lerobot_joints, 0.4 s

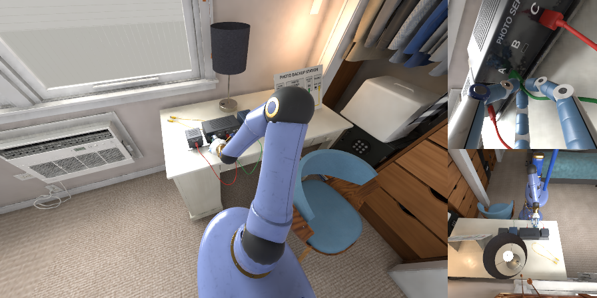R joints 36 30 36 138 9 -39 156, 575 -13 48, 83 2 -55, -55 -3 -83, 10, tips 0 -13 146, 12 7 146, -11 6 146. Torso joints 408. Base. Camera 14 125 655, 63 -22 -75, -33 -95 0
{"j1.pos": 35.8, "j2.pos": 29.7, "j3.pos": 36.0, "j4.pos": 137.6, "j5.pos": 8.8, "j6.pos": -39.3, "j7.pos": 155.6, "grip.pos": 7, "thumb_x.pos": 0.0, "thumb_y.pos": -13.1, "thumb_z.pos": 146.2, "index_x.pos": 11.6, "index_y.pos": 6.7, "index_z.pos": 146.1, "middle_x.pos": -11.0, "middle_y.pos": 6.1, "middle_z.pos": 145.9, "t1.pos": 408.1, "forward.pos": 0.0, "left.pos": 0.0, "turn_left.pos": 0.0}

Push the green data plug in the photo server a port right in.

{"j1.pos": 35.8, "j2.pos": 29.7, "j3.pos": 36.0, "j4.pos": 137.5, "j5.pos": 8.8, "j6.pos": -39.2, "j7.pos": 155.5, "grip.pos": 0, "thumb_x.pos": 0.0, "thumb_y.pos": -5.8, "thumb_z.pos": 143.6, "index_x.pos": 2.4, "index_y.pos": 1.0, "index_z.pos": 141.5, "middle_x.pos": -2.2, "middle_y.pos": 0.7, "middle_z.pos": 142.0, "t1.pos": 408.1, "forward.pos": 0.2, "left.pos": 0.0, "turn_left.pos": 0.0}
